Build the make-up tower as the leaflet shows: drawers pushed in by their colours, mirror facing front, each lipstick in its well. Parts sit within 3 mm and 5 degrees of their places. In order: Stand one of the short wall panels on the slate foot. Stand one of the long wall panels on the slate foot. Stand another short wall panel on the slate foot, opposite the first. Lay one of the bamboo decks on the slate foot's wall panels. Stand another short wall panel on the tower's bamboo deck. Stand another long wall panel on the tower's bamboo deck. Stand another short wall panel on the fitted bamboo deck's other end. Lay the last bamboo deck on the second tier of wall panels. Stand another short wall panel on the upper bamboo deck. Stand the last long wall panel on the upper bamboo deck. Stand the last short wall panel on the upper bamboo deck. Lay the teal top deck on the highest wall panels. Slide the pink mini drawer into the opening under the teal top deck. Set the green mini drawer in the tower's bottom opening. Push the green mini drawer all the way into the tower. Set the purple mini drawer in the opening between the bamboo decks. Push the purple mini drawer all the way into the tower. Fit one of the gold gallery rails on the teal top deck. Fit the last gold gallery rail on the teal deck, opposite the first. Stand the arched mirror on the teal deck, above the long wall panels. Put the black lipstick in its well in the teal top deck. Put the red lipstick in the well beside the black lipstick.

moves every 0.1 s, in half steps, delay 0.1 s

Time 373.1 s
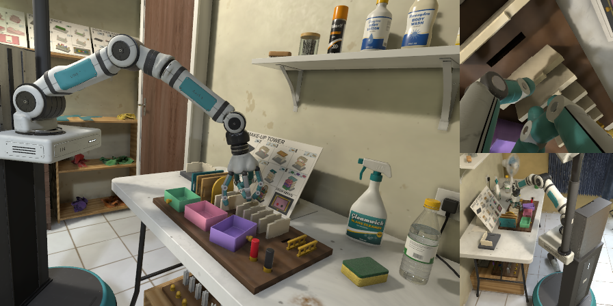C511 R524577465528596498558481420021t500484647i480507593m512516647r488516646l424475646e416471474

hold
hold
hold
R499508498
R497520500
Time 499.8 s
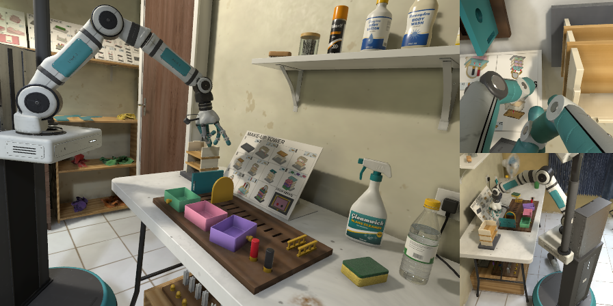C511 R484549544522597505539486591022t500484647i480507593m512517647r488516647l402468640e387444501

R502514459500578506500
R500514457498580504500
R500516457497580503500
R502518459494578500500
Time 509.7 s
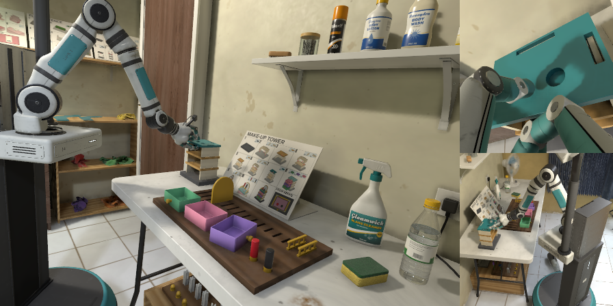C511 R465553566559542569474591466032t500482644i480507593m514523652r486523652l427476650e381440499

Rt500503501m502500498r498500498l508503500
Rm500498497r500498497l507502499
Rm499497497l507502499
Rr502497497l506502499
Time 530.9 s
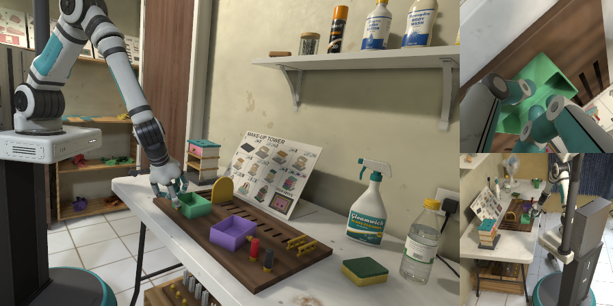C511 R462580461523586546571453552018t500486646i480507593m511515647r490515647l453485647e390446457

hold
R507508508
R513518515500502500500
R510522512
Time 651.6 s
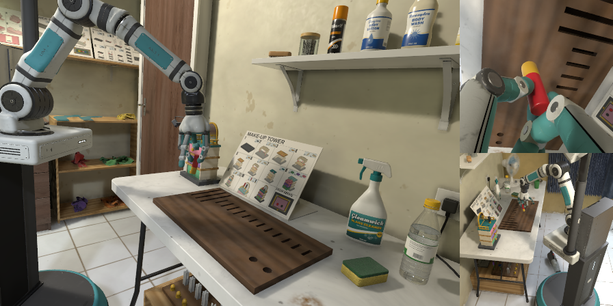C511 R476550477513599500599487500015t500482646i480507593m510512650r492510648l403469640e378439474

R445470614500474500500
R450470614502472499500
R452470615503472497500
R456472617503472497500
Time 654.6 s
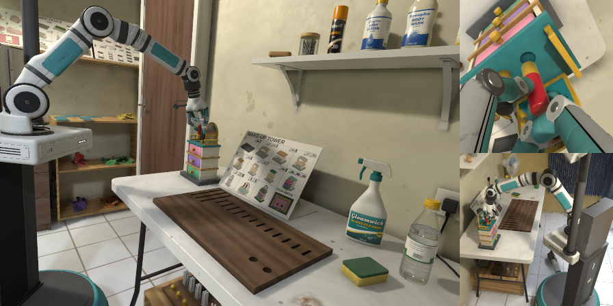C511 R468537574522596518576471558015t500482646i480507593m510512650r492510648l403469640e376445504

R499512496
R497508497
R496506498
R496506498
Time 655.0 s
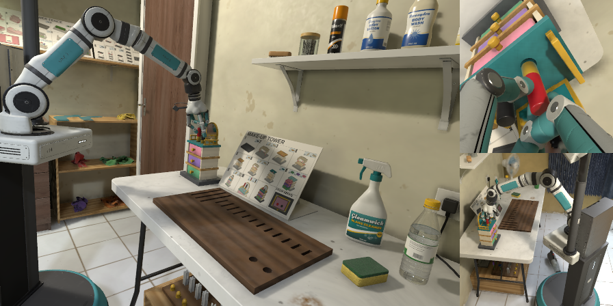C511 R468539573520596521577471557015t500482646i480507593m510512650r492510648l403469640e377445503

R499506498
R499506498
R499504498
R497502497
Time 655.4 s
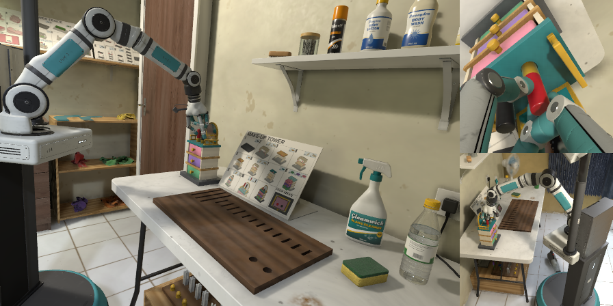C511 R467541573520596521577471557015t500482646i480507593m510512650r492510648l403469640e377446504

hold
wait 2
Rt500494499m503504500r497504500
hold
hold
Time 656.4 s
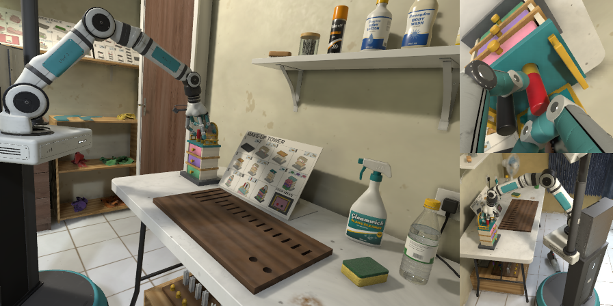C511 R467542573520596521577471557028t500474645i480507593m513517649r489515647l403469640e377446504

Rm502504500r498504500
Rm502504500r498504500
Rr497504500
Rm501502499r498502499
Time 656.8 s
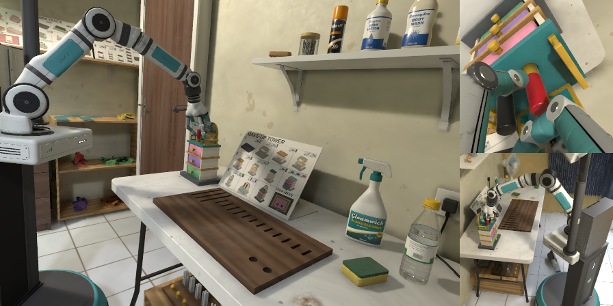C511 R467542573520596521577471557035t500474647i480507593m516522649r486519647l403469640e377446504

Rm501500499
R497496500m500500499
R497484500500498500500m499499498
R499468498m499499498
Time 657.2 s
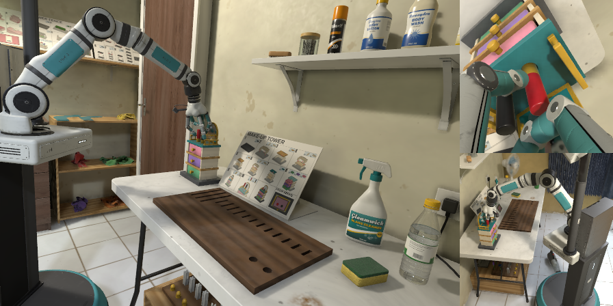C511 R467541574520596521577471558038t500474647i480507593m516523648r485521646l403469640e377446504

R499452496
R497444490502500499500
R492448470503504497500
R488456447502508496500
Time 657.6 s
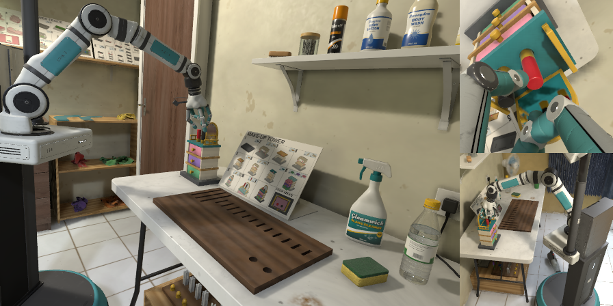C511 R467531572520595522576470558037t500474647i480507593m515522646r485521646l403469640e375443502

R486460420502510496500
R482460399502514499500
R479460386502516499500
R477462385502518496500
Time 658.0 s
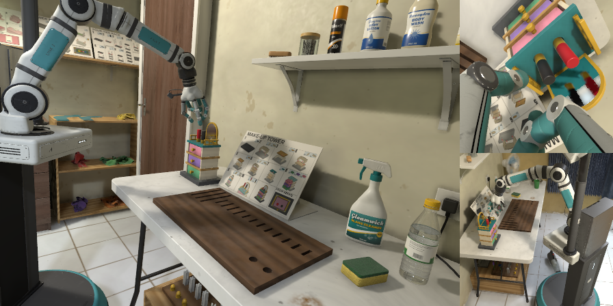C511 R464523554525594522580468550037t500474647i480507593m515522646r485521646l403469640e366436492

R475468395502518496500
R474474409500514497500
R475484431499510498500
R478492453499508498500
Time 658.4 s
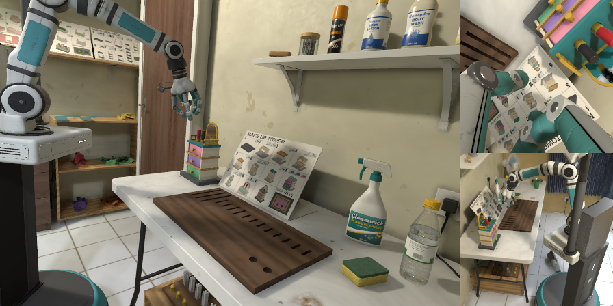C511 R460517533530593520584464540037t500474647i480507593m515522646r485521646l403469640e353430481

R485496476
hold
R499498498
hold
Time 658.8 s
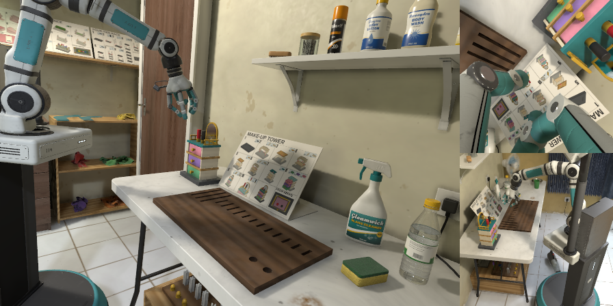C511 R457516528531593519585464538037t500474647i480507593m515522646r485521646l403469640e348429478

hold
hold
hold
hold
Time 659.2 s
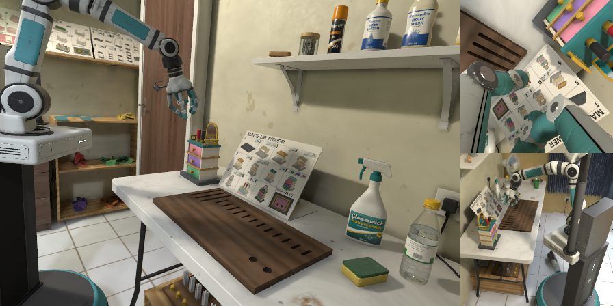C511 R457516528531593519585464538037t500474647i480507593m515522646r485521646l403469640e348429478

hold
hold
hold
hold
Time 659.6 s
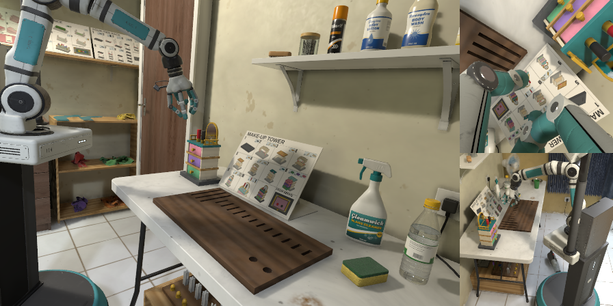C511 R457516528531593519585464538037t500474647i480507593m515522646r485521646l403469640e348429478

done
